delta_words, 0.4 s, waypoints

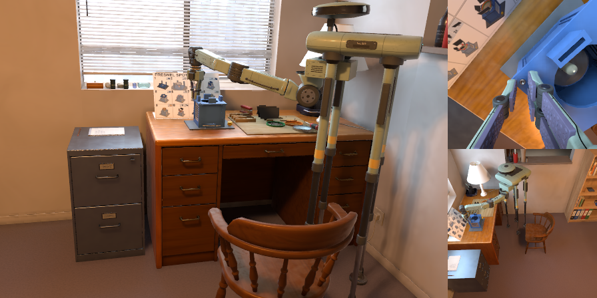R -149 411 2270, 0 100 0, 85 0 -52, 16. Base. Camera 576, 1 31 95, 100 -5 0

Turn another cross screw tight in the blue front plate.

R right 6 up 1 near 1 ccw 55
